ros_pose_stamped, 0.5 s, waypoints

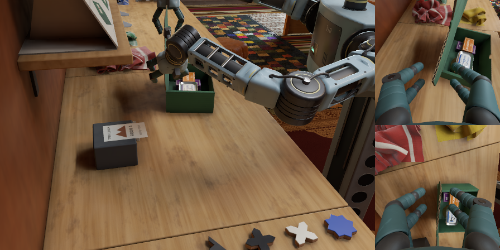R 606 -261 1002, -1 0 -100, -100 1 1, 44, tips 19 -30 131, 19 31 131, -19 30 131, -19 -30 131. L 606 59 964, 24 -70 -67, -94 -33 1, 52, tips 19 34 131, 19 -34 131, -19 -34 131, -19 34 131. Base. Camera 564 1040 1396, -3 -85 -53, -100 1 3
right_pose: {position: {x: 0.6056, y: -0.2606, z: 1.0020}, orientation: {x: 0.704, y: -0.710, z: -0.002, w: 0.004}}
right_gripper: {position: 0.0444}
right_thumb: {thumb_x: 0.0187, thumb_y: -0.0300, thumb_z: 0.1307}
right_index: {index_x: 0.0186, index_y: 0.0306, index_z: 0.1308}
right_middle: {middle_x: -0.0186, middle_y: 0.0301, middle_z: 0.1307}
right_ring: {ring_x: -0.0186, ring_y: -0.0303, ring_z: 0.1309}
left_pose: {position: {x: 0.6064, y: 0.0589, z: 0.9644}, orientation: {x: 0.748, y: -0.527, z: 0.329, w: 0.236}}
left_gripper: {position: 0.0517}
left_thumb: {thumb_x: 0.0188, thumb_y: 0.0339, thumb_z: 0.1312}
left_index: {index_x: 0.0186, index_y: -0.0339, index_z: 0.1311}
left_middle: {middle_x: -0.0186, middle_y: -0.0339, middle_z: 0.1314}
left_ring: {ring_x: -0.0186, ring_y: 0.0340, ring_z: 0.1314}
base: {forward: 0.0000, left: 0.0000, turn_left: 0.000}

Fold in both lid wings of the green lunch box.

right_pose: {position: {x: 0.5961, y: -0.2589, z: 1.0022}, orientation: {x: 0.596, y: -0.803, z: -0.003, w: 0.005}}
right_gripper: {position: 0.0203}
right_thumb: {thumb_x: 0.0187, thumb_y: -0.0191, thumb_z: 0.1308}
right_index: {index_x: 0.0186, index_y: 0.0198, index_z: 0.1309}
right_middle: {middle_x: -0.0186, middle_y: 0.0193, middle_z: 0.1309}
right_ring: {ring_x: -0.0186, ring_y: -0.0195, ring_z: 0.1310}
left_pose: {position: {x: 0.5935, y: 0.0561, z: 0.9649}, orientation: {x: 0.811, y: -0.424, z: 0.356, w: 0.191}}
left_gripper: {position: 0.0228}
left_thumb: {thumb_x: 0.0188, thumb_y: 0.0172, thumb_z: 0.1314}
left_index: {index_x: 0.0186, index_y: -0.0180, index_z: 0.1312}
left_middle: {middle_x: -0.0186, middle_y: -0.0170, middle_z: 0.1316}
left_ring: {ring_x: -0.0186, ring_y: 0.0175, ring_z: 0.1315}
base: {forward: -0.0005, left: 0.0005, turn_left: 0.001}
